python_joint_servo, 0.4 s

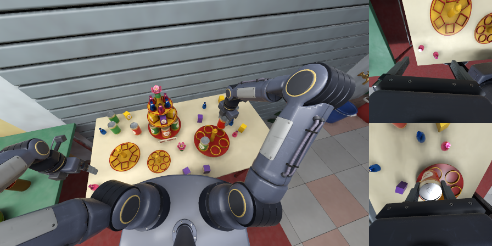R joints 0 38 -3 97 -25 47 79, 490 -233 157, 0 0 -100, -90 -44 0, 53. L joints -15 -21 -60 129 -41 54 -20, 175 440 222, 0 0 -100, 7 -100 0, 110. Torso joints 572. Base. Head 0 56. Camera 43 1 794, 56 0 -83, 0 -100 0
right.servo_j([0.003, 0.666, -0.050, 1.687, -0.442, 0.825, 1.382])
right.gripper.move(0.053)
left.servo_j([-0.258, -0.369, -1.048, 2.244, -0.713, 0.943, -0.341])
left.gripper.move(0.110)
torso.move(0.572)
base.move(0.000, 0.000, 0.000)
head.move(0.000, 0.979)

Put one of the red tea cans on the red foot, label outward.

right.servo_j([-0.011, 0.691, -0.108, 1.769, -0.441, 0.709, 1.596])
right.gripper.move(0.048)
base.move(0.000, 0.000, -0.001)
head.move(-0.001, 0.978)
